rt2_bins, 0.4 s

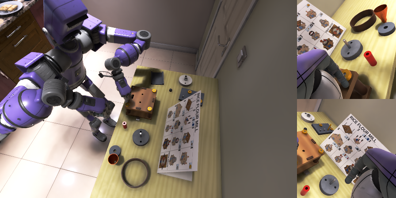R 457 -215 1163, 0 0 -100, 80 61 0, 28, tips 15 17 124, 15 76 125, 6 44 74, -10 40 66. L 411 -5 974, 1 0 -100, -91 42 -1, 23, tips 15 -19 125, 15 -70 125, 7 -44 74, -10 -40 66. Base. Camera 798 -405 1786, -27 48 -83, 87 50 1

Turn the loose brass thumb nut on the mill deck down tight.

0 128 128 128 128 128 128 181 128 128 128 128 128 128 128 128 128 128 128 128 135 131 128 128 128 128 182 128 128 128 128 125 128 128 128 128 128 128 128 128 128 128
